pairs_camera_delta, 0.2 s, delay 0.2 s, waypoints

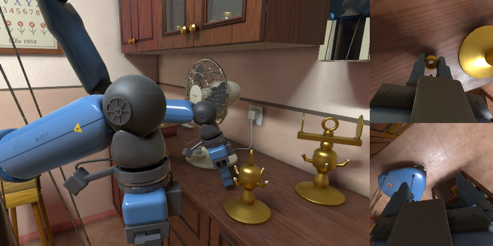R -42 198 334, 8 98 19, 15 18 -97, 94. L 131 176 752, 34 91 23, 0 25 -97, 26. Base. Camera 389, 0 -97 -25

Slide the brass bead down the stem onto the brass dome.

R: position x=+0 y=+0 z=+0 rotation rx=+0.3 ry=+0.5 rz=+0.1 | L: position x=+20 y=-65 z=-27 rotation rx=+0.4 ry=+0.2 rz=+0.3 grip=-26 | base forward=+0 left=+0 turn_left=+0.0
